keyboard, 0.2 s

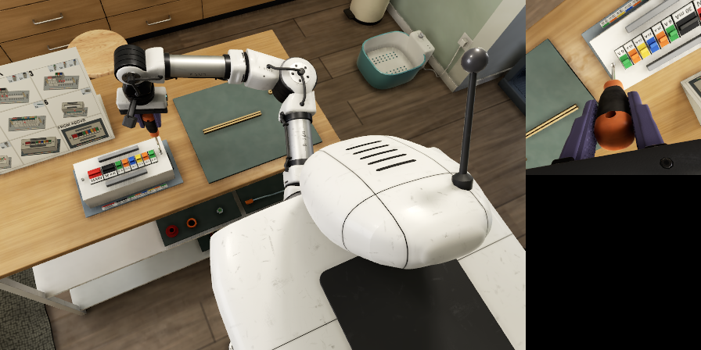R -230 870 572, 0 100 3, -100 0 -10, 31. Base. Camera 1118, 7 89 44, 100 -8 0

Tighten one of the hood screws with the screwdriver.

> d2 w1 q24 x10
